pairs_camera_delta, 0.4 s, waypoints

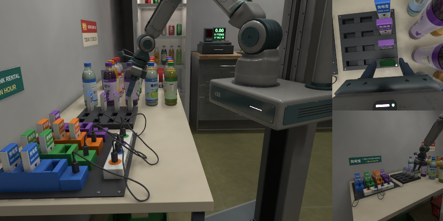R -163 -84 1117, -34 90 27, -3 -30 95, 64. Base. Camera 357, 0 -95 -30

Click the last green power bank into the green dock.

position x=+0 y=+24 z=+8 rotation rx=+0.1 ry=-0.1 rz=+0.1 | base forward=+0 left=+0 turn_left=+0.0
